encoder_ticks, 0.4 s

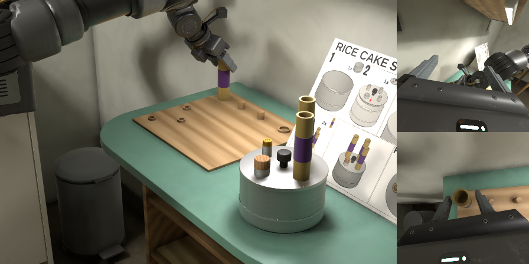R joints 101 -10 -115 74 -47 -20 -28, 656 123 110, 61 26 -75, 40 -92 0, 56. L joints 53 56 -27 137 -44 -25 -82, 539 192 361, 75 -66 -7, -66 -75 -3, 110. Torso joints 694. Camera 55 -1461 734, 28 85 -44, 95 -32 -1
3196,1929,737,2892,1508,1824,1730,56,2657,2687,1741,3603,1549,1763,1119,110,694

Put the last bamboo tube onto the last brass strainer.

3197,1930,737,2893,1508,1824,1730,16,2656,2687,1742,3602,1549,1763,1118,110,694
